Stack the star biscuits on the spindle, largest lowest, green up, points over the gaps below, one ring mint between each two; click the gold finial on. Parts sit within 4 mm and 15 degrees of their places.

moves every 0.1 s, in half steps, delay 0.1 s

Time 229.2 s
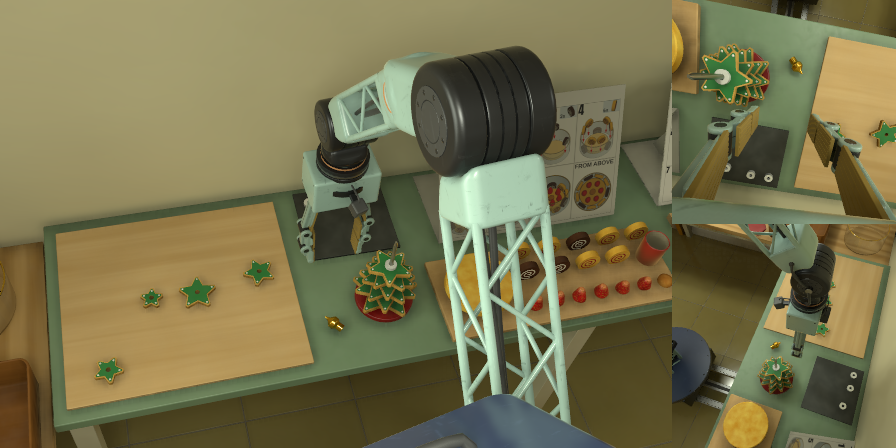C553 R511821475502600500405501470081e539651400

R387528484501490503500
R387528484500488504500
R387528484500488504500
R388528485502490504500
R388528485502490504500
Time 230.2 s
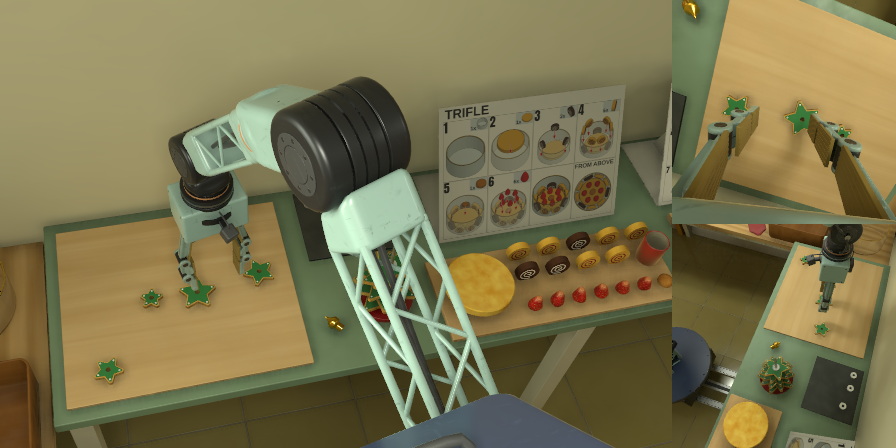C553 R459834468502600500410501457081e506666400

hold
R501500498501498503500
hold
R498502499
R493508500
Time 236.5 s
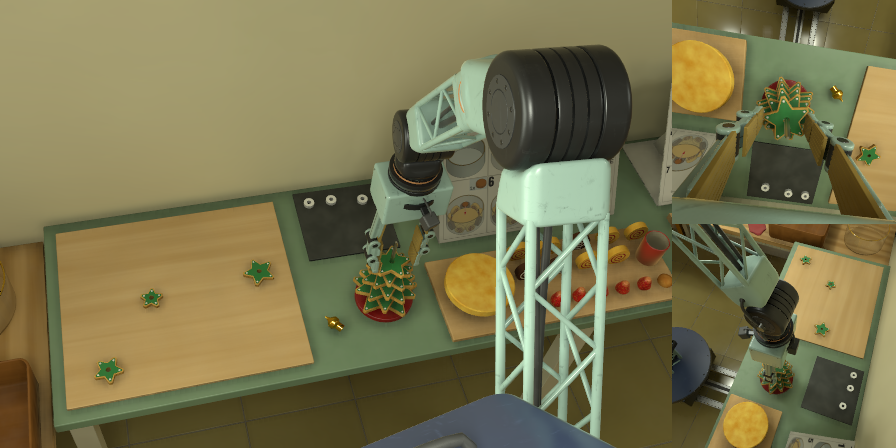C553 R546819471500600500403500475067e560644397

R500500500500500500510
hold
hold
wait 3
R499490502
R499474502
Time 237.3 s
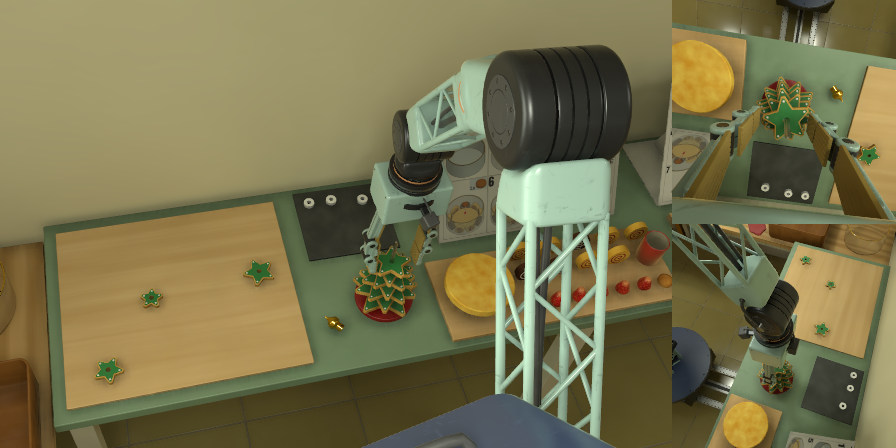C553 R546819471500600500403500475077e560644396

R497472515
R492488538
R487514568
R485532590502500501500
R483542603
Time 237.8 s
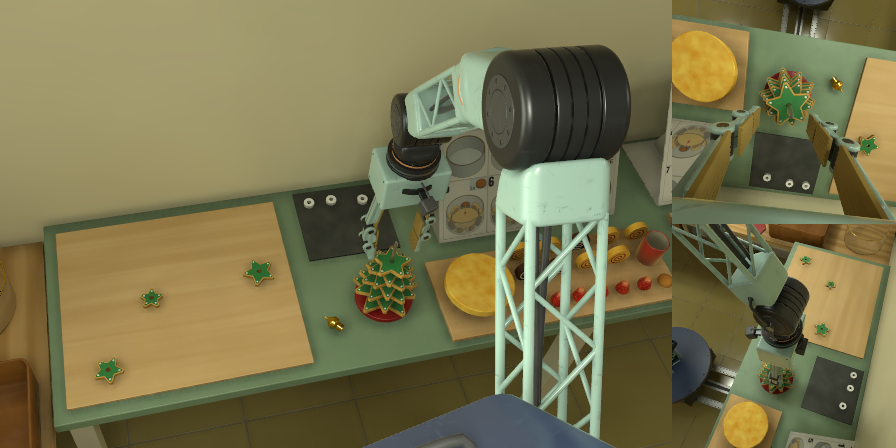C553 R544817481500600500403500475077e559648402

R481544607506500502500
R480544608509500501500
R480544608511502502500
R480544608511502502500
R482544605511500502500
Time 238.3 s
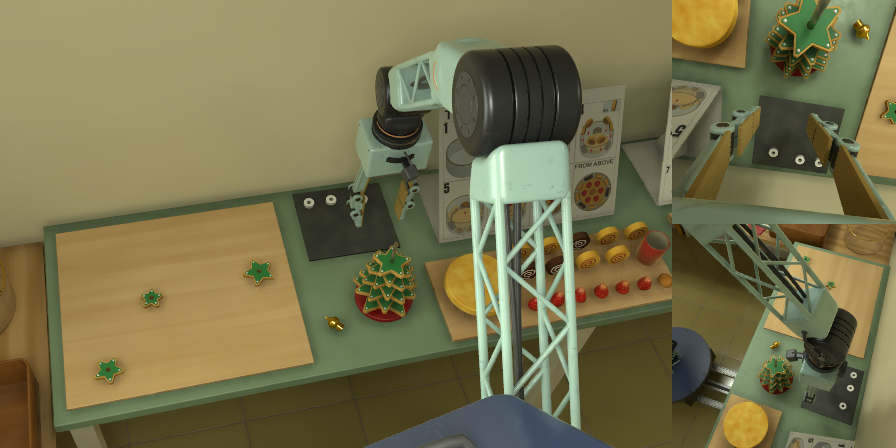C553 R540828508499600502403500476077e555667421

R483536592511500502500
R489528569
R493516541
R498508518
hold
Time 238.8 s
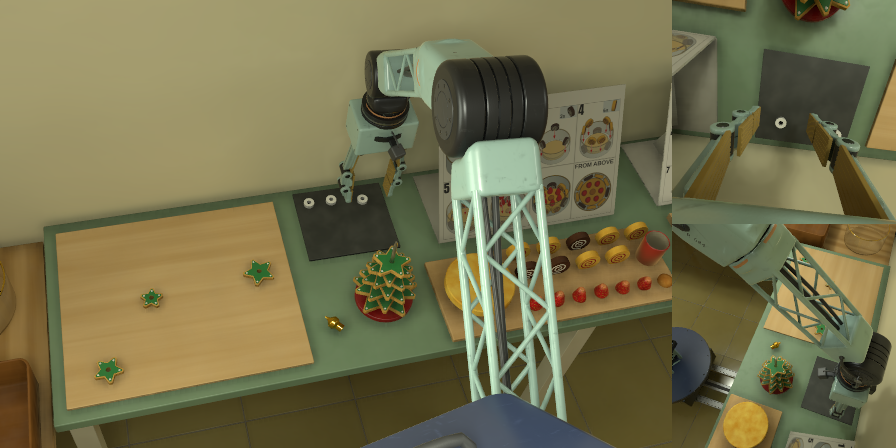C553 R536835526498600504403500476077e554678430

hold
R499506509503500499460
R496514517502500501460
R496524521502500501460
R498526522500500500460
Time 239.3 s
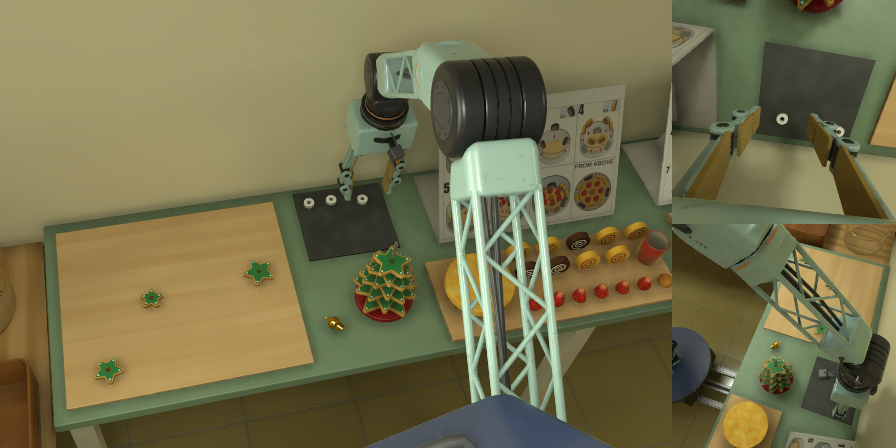C553 R536837528498600506403500476070e554680432

R496526521
R496530517
R499532509
R500532504
R499528502
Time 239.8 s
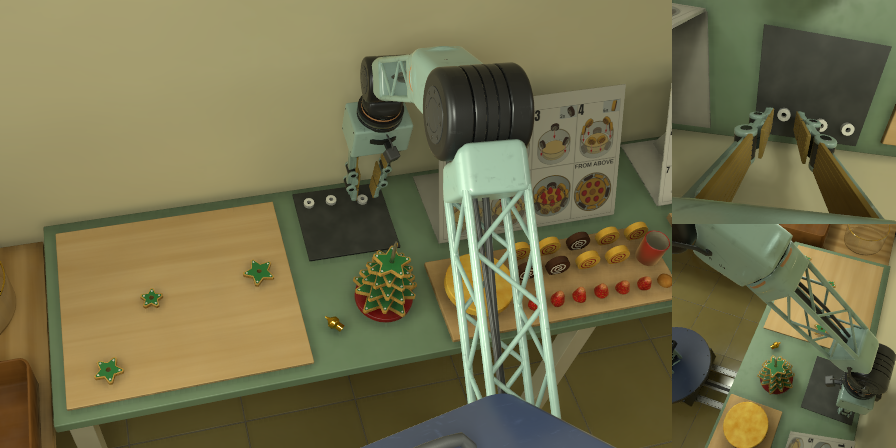C553 R535844532498600506403500476035e553687436

R500526500
R500514500
hold
hold
hold
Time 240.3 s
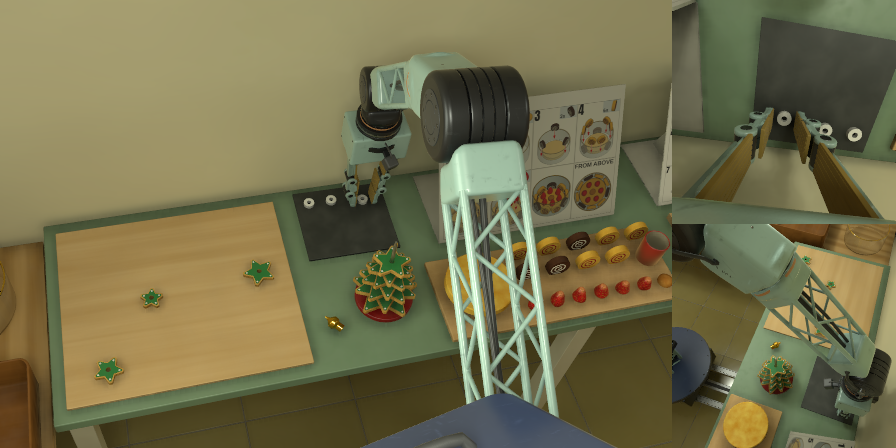C553 R535849532498600506403500476035e553688437

hold
R500500500502500501483
hold
hold
hold
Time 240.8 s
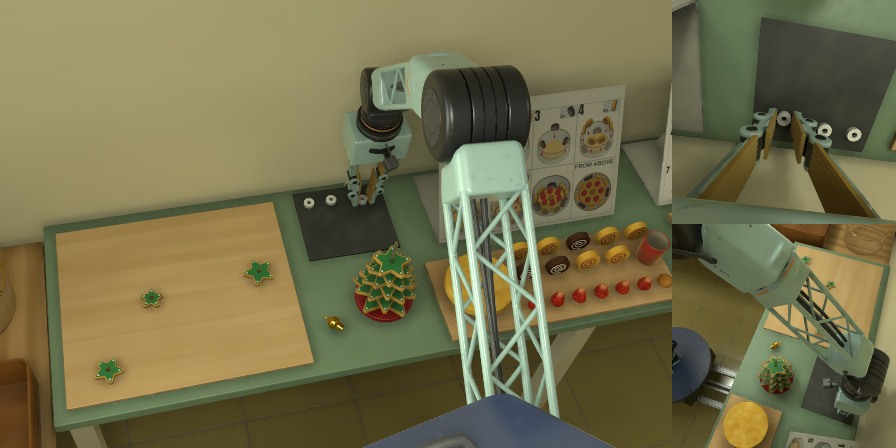C553 R535849532498600507403500476022e553688437

hold
hold
R500492500500500500496
R500476500
R501452487
R506430466498500499500
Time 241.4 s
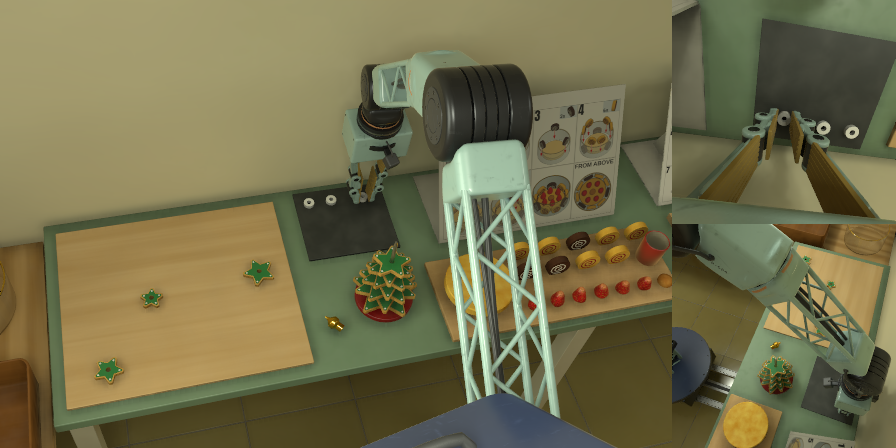C553 R535844532498600507403500476021e553685435

R509414446
R510410437
R510414433
R511414431
R511412431
